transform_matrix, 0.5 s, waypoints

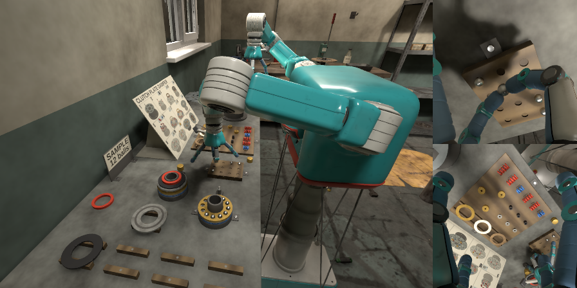R 280 -293 1152, 0 0 -100, 0 100 0, 126, tips 0 -72 123, 71 0 123, 0 71 123, -71 0 123. L 405 49 902, -2 -1 -100, 30 -95 0, 9, tips 0 11 111, 88 0 115, 0 -11 111, -88 0 115. Camera 318 713 1366, 11 -85 -51, -99 -13 1
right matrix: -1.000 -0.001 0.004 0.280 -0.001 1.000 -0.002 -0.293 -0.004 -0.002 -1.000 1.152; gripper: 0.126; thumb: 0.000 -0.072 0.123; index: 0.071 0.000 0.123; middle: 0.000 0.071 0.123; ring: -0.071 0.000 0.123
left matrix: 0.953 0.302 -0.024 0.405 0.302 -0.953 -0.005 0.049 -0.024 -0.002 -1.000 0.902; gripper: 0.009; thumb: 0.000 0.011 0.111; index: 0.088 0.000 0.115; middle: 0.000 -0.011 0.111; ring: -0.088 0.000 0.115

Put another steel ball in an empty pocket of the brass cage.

right matrix: -1.000 -0.001 -0.002 0.280 -0.001 1.000 0.000 -0.291 0.002 0.000 -1.000 1.151
left matrix: 0.974 0.200 -0.105 0.405 0.199 -0.980 -0.024 0.129 -0.108 0.002 -0.994 0.942; gripper: 0.000; thumb: 0.000 0.009 0.110; middle: 0.000 -0.009 0.110; ring: -0.087 0.000 0.116
